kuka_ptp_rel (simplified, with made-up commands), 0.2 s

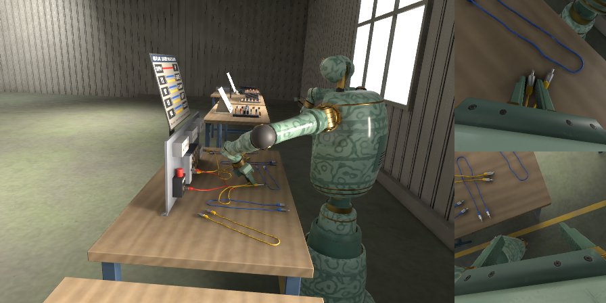R joints 8 100 5 138 111 -78 50, 386 -324 1068, 38 15 -91, 38 -93 1, 110. L joints 78 71 -98 104 138 -76 -74, 359 281 876, -25 -53 -81, -90 43 0, 22. Torso joints 332. Base. Camera -351 1580 1429, 53 -81 -27, -83 -56 4

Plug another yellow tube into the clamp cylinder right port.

R: PTP_REL {A1 0.30, A2 -0.11, A3 -0.20, A4 0.06, A5 0.04, A6 -0.17, A7 0.06}
L: PTP_REL {A1 0.08, A2 -0.10, A3 -0.05, A4 -0.11, A5 0.19, A6 -0.34, A7 0.21}
L: GRIP(0.0)
